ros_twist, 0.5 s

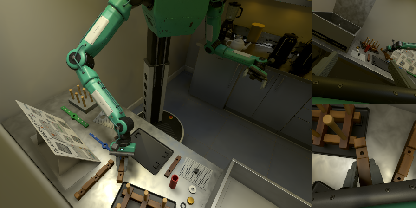R 595 -475 87, 50 -24 -83, -43 -90 0, 24. L 466 360 317, 57 -82 -11, -77 -57 29, 110. Base. Camera 977 -519 848, -66 33 -68, 39 92 7

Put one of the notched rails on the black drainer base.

right_twist: {linear: {x: -0.038, y: 0.144, z: 0.001}, angular: {x: -0.02, y: 0.00, z: 0.71}}
right_gripper: {position: 0.000}
left_twist: {linear: {x: 0.000, y: 0.000, z: 0.000}, angular: {x: 0.00, y: 0.00, z: 0.00}}
left_gripper: {position: 0.110}
cmd_vel: {linear: {x: 0.000, y: 0.000}, angular: {z: 0.000}}
